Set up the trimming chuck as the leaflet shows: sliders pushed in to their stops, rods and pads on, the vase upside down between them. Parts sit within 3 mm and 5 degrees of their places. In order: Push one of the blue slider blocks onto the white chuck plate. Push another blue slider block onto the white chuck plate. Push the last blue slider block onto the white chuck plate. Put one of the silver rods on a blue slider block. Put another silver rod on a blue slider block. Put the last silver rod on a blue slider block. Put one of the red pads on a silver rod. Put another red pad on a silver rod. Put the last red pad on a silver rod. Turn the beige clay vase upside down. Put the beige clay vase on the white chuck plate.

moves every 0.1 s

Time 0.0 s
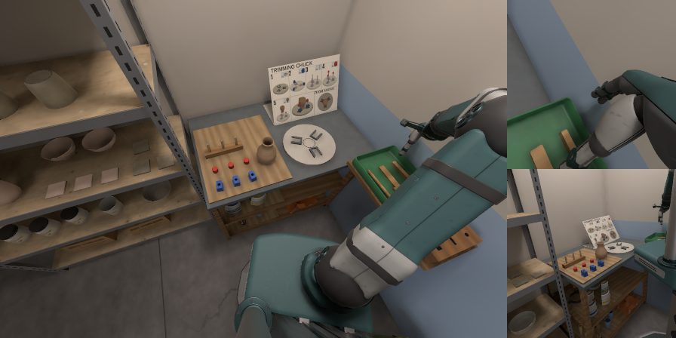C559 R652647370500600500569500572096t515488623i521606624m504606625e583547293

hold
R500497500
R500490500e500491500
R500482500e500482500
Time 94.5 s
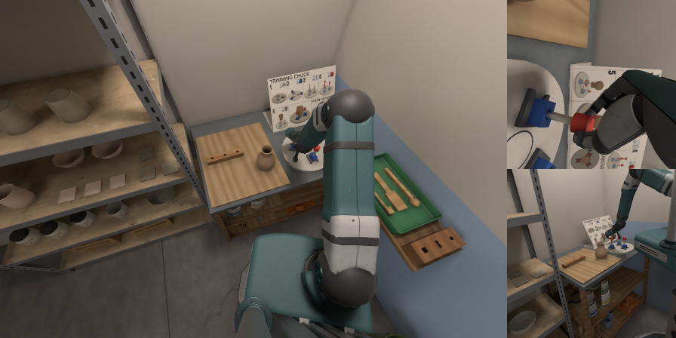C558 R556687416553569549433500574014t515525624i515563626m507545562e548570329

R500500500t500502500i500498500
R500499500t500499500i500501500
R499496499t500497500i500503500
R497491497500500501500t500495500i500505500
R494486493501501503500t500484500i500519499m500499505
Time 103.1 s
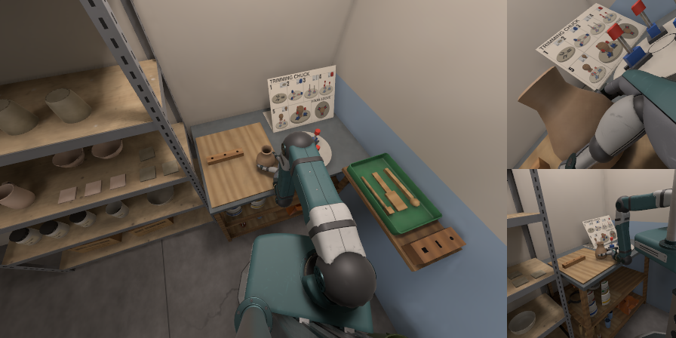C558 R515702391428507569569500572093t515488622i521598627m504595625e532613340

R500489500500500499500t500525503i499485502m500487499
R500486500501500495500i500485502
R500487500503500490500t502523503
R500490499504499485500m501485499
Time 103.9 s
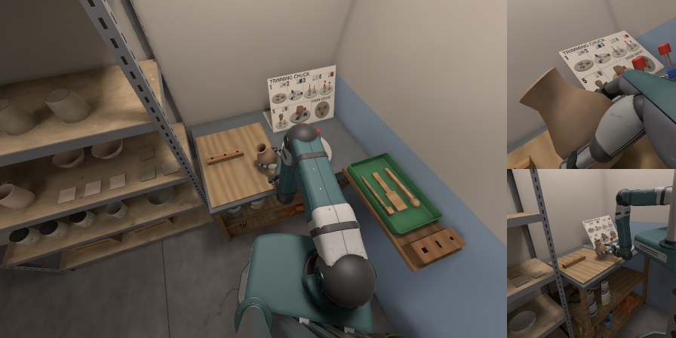C559 R516696390434529569562469572092t514490623i521597627m504597625e533605339

R499493498504499481500
R499493498504499481500
R499494498504499480500
R498494498504499480500
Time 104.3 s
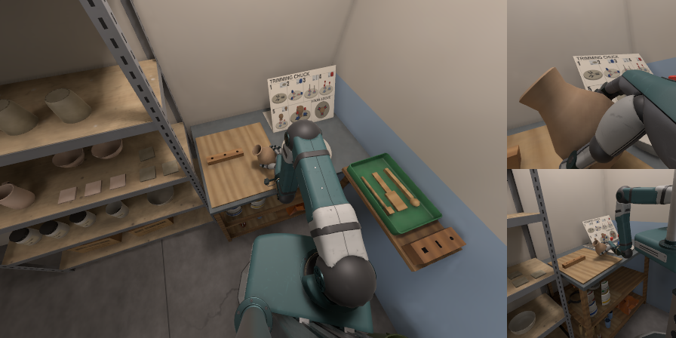C559 R516694390443543570549449570092t515490623i521597627m504597625e533601339

R498494498504499481500
R498494498504499481500
R499495497504499481500
R499495497504499480500
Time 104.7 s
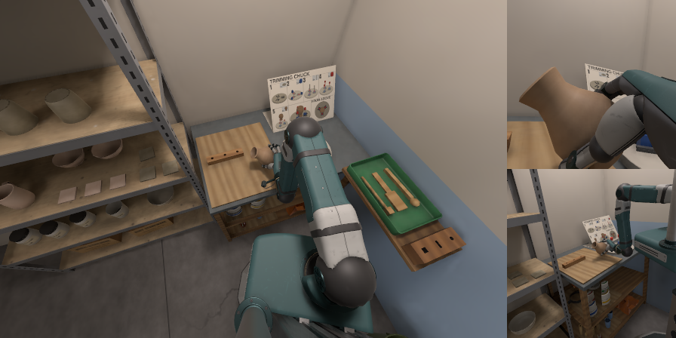C559 R516693389456553572531433568092t515490623i521597627m504596625e532598338

R498495497504499480500
R498495498504498480500
R498496497504498481500
R498496497504498481500
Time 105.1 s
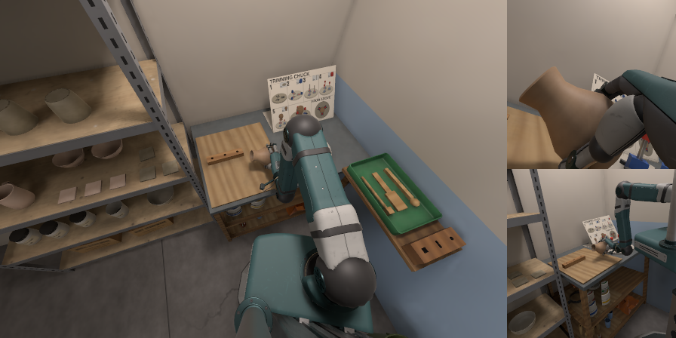C559 R516691388470559575509424564092t516490623i521596627m504596625e531595337

R498496497504499481500
R499496497505499480500
R499496497505499480500
R499497497505499481500t499521503m500485500
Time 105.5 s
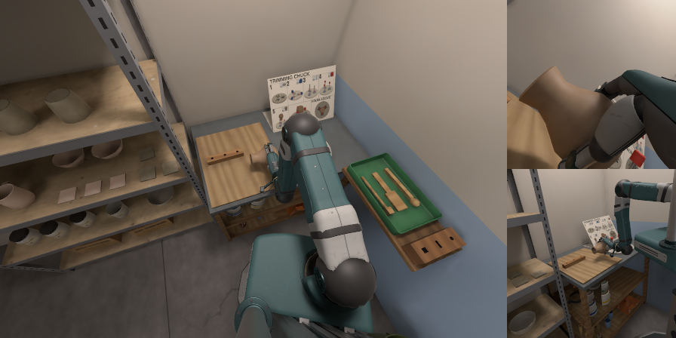C559 R516690388486560579485420558092t516490623i521596627m504596625e530593336

R498497497504499481500
R498497497504499481500
R498497497505499480500
R499497497505499481500
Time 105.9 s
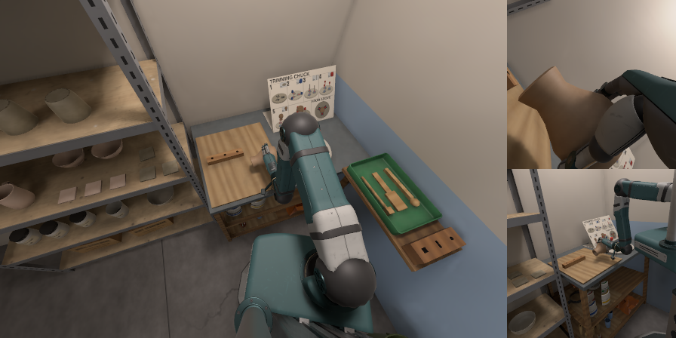C559 R516689387501556583462424552092t516488623i521595627m504595626e528592336

R499497497505499481500
R499498496505499481500
R499498496505499481500
R499498496505499480500
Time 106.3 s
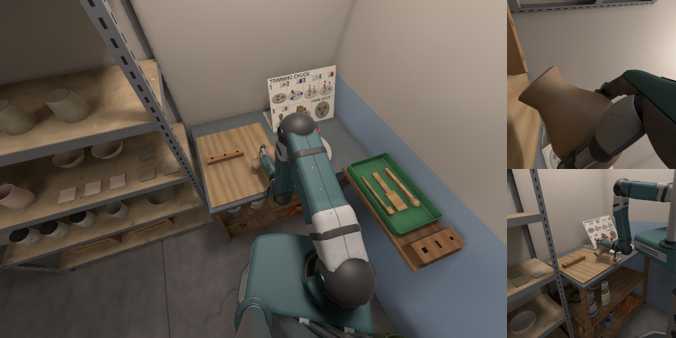C559 R516688385514548587441434546092t516488623i521595627m505595626e527592335

R499498497506499480500
R499498496506499481500t497523503i500488502m500487499
R500499496506499481500
R500499496506499481500
